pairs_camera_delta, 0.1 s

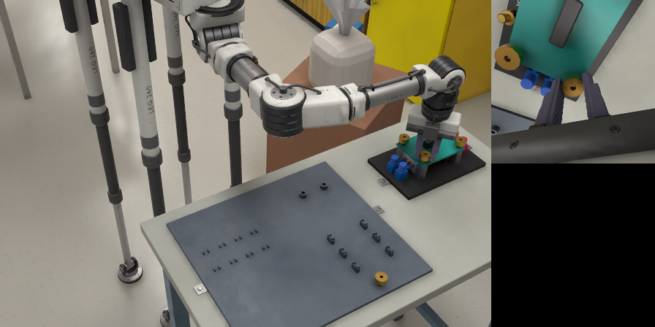R 427 -22 1470, 0 75 66, 94 23 -27, 25. Base. Camera 1038, 0 -75 -66

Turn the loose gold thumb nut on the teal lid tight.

rotation rx=+0.2 ry=+22.5 rz=+20.0 grip=-9
